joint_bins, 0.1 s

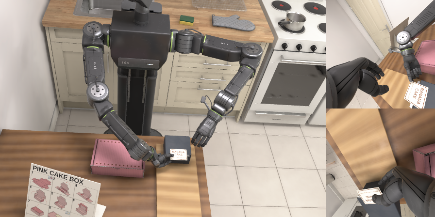R joints 71 -3 -93 42 122 -64 95, 518 165 911, -42 89 -19, 9 -17 -98, 16, tips 13 19 104, 13 60 105, 5 36 62, -8 34 55, -18 33 50. L joints 111 73 -117 111 99 -33 5, 522 253 1058, 6 -23 -97, -85 49 -17, 23, tips 12 -21 105, 18 -57 105, 4 -58 105, -11 -58 102, -23 -60 92. Torso joints 770. Base. Camera 1398 -13 2148, -69 9 -72, 2 99 10

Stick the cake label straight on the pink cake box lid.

129 127 126 127 131 129 127 54 128 128 128 128 128 128 128 128 128 128 128 128 128 128 128 128 128 128 128 128 128 128 75 128 128 128 128 128 128 128 128 128 128 128 128 128 128 128 128 128 128 128
